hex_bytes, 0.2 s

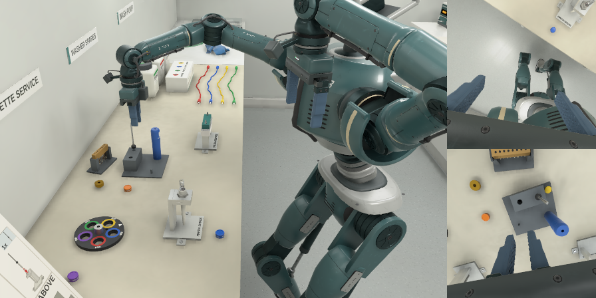R -275 561 1169, 1 100 -1, 14 0 99, 20. L 166 331 753, 0 100 0, -25 0 97, 110. Base. Camera 752, 1 49 87, 100 -1 0

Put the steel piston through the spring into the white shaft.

92998480E800800800D0D800800800800800800000800800800
